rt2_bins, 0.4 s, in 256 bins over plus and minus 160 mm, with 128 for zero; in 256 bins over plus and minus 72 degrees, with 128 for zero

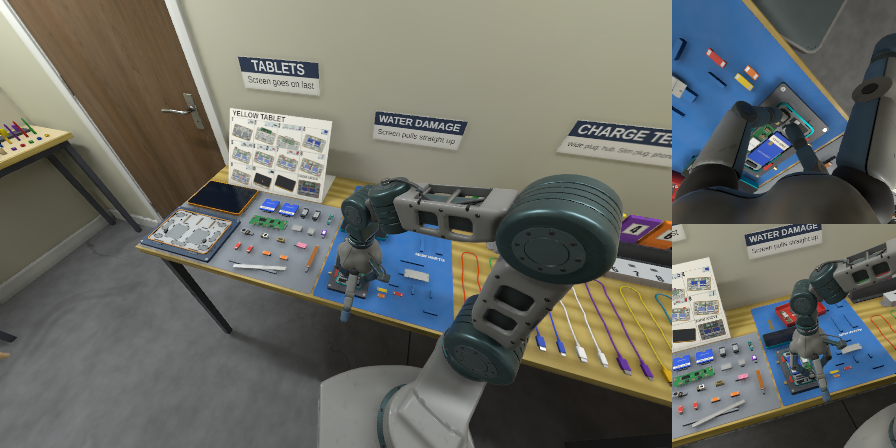R 384 94 46, 0 0 -100, 32 95 -1, 13, tips 0 -16 157, 124 0 138, 0 16 157, -124 0 138. Base. Camera 21 161 633, 70 -2 -72, -3 -100 0

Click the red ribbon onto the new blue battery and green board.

0 127 125 133 128 128 128 233 128 127 128 128 128 128 128 128 128 128 128 128 128 128 128
